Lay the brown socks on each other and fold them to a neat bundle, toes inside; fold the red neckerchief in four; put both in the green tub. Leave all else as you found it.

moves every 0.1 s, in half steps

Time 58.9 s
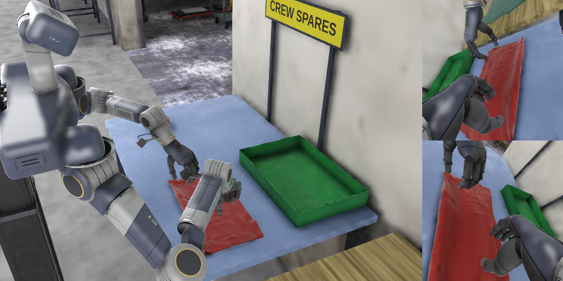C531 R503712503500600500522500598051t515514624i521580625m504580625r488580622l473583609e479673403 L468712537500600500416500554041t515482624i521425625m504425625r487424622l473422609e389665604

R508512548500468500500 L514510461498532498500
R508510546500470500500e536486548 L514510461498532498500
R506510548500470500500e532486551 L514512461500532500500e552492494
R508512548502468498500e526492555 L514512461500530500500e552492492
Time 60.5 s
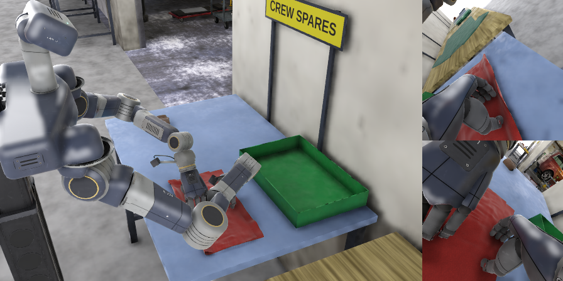C531 R508729530501600501462500593051t515513624i521579625m504579625r488580622l473583609e491673436 L476729516501600500461500592041t514482624i521426625m504426625r487424622l473422609e414669595

Ri501502500m500501500 Lt501499500m501499500
Rt500506500i500496500m500497500r500496500l500497500 Lt501495500i500503500m500503500r500504500l500505500
Ri500495500m500496500r500495500l500496500 Lt501494500i500504500m500504500r500505500
Rr500495500 Lt501495500r500505500l500505500
Ri500496500m500496500r500495500l500496500 Lt501495500i500504500m500504500r500505500l500505500
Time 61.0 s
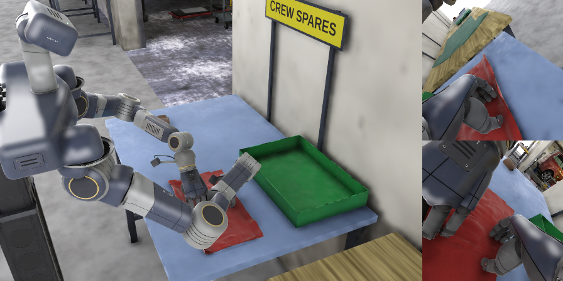C531 R508729530501600501462500593046t514515624i521576625m504576625r488576622l473580609e491673436 L476729516501600500461500592037t514480624i521428625m504429625r487429622l473427609e414669595

Rt501505500i500495500m500496500r500494500l500496500 Li500504500m500504500r500505500l500505500
Rm500496500r500494500l500496500 Lm500504500r500505500l500505500
Ri500496500m500496500r500494500l500496500 Lt501495500i500504500m500504500r500505500l500505500
Rt500505500i500496500m500496500r500494500l500496500 Lm500504500r500505500l500505500
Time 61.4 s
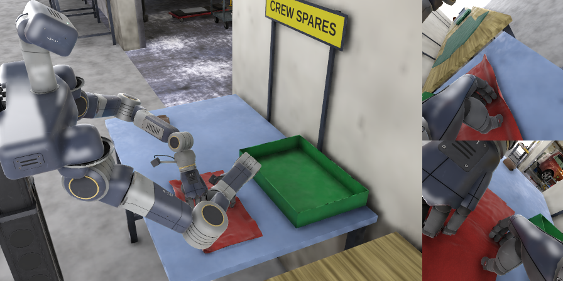C531 R508729530501600501462500593042t515516624i521573625m504572625r488570622l472576609e491673436 L477729516500600500461500592033t514480624i521432625m504432625r487434622l473432609e414669595

Ri500496500m500496500r500494500l500496500 Lt501494500i500503500m500504500r500505500l500505500
Rt500501500i500496500m500496500r500494500l500496500 Li500503500m500505500r500505500l500505500
Ri500496500m500496500r500494500l500495500 Lt500494500i500503500m500505500r500505500l500505500
Ri500496500m500496500r500494500l500495500 Lt501493500i500503500m500505500r500505500l500505500
